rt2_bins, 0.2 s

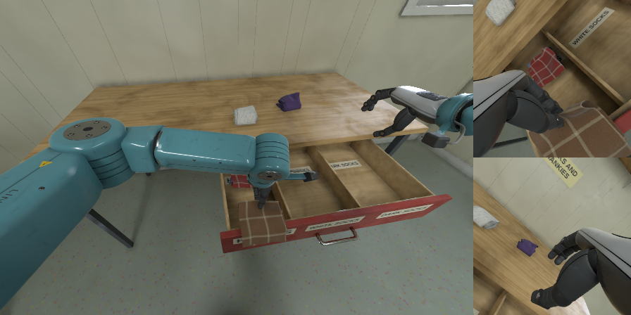R 595 -360 982, 49 8 -87, 85 15 50, 59, tips 15 10 124, 21 84 125, 4 84 125. L 463 -67 800, -30 -5 -95, -94 -15 30, 0, tips 13 -37 125, 21 -50 126, 9 -53 126. Base. Head 0 45. Camera 210 0 1228, 71 0 -71, 0 -100 0

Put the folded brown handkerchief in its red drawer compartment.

0 128 128 128 128 128 128 96 128 128 128 128 128 128 128 128 128 140 131 119 127 136 128 255 128 128 128 128 128 128 128 128 128 128 128 128 128 128
